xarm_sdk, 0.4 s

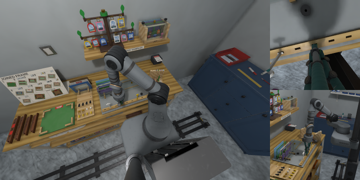R 391 147 63, 1 1 -100, 50 -87 0, 12. Camera 5 145 860, 51 -18 -84, -34 -94 0
arm.set_servo_cartesian([391.2, 147.5, 63.2, -180.0, -0.6, 29.8])
arm.set_gripper_position(77)

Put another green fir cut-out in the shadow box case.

arm.set_servo_cartesian([391.2, 147.5, 78.2, -180.0, -0.6, 29.9])
arm.set_gripper_position(3)
